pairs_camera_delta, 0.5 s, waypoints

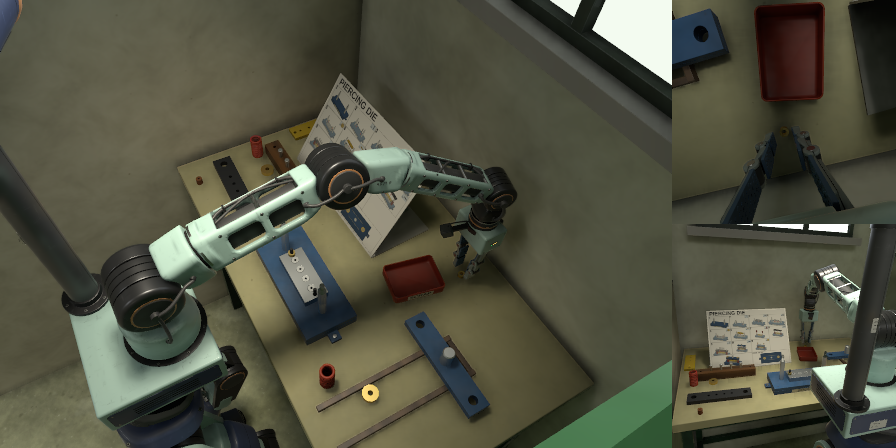R 311 100 1244, -1 60 80, -48 -70 52, 30. Base. Camera 1099, 2 -60 -80

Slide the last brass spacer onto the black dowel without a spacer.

position x=-1 y=+14 z=+19 rotation rx=+0.4 ry=-0.2 rz=+0.1
